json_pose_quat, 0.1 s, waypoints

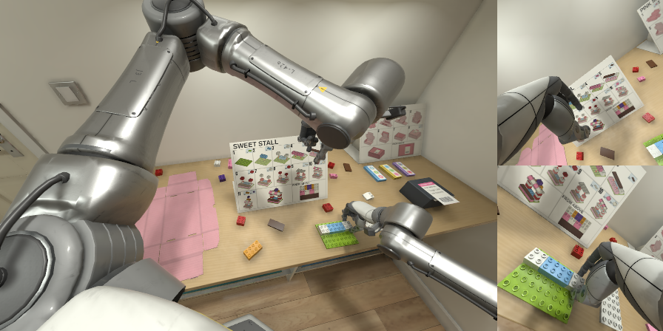R 614 -132 32, 0 0 -100, 79 61 0, 14, tips 15 29 134, 17 70 135, 7 48 67, -12 47 60. L 559 65 343, 0 0 -100, -78 -63 0, 22, tips 14 -24 134, 16 -77 135, 7 -47 80, -11 -44 71. Base. Head 29 41. Camera 128 40 638, 66 36 -66, 48 -88 0
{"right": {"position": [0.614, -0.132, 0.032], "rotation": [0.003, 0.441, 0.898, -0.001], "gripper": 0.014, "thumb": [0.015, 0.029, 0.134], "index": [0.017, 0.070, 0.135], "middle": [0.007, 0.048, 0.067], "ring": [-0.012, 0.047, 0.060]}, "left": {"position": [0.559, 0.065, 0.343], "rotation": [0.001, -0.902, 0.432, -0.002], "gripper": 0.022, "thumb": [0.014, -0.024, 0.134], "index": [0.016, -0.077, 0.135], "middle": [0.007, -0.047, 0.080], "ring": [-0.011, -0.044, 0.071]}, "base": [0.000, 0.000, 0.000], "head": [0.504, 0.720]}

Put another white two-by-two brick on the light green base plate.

{"right": {"position": [0.614, -0.132, 0.022], "rotation": [0.000, 0.441, 0.898, -0.001], "gripper": 0.001, "thumb": [0.025, 0.058, 0.124], "index": [0.021, 0.042, 0.124], "middle": [0.007, 0.048, 0.068]}, "left": {"position": [0.559, 0.065, 0.342], "rotation": [-0.001, -0.900, 0.435, -0.002], "gripper": 0.021, "thumb": [0.015, -0.024, 0.134]}, "base": [0.000, -0.001, 0.000], "head": [0.491, 0.721]}
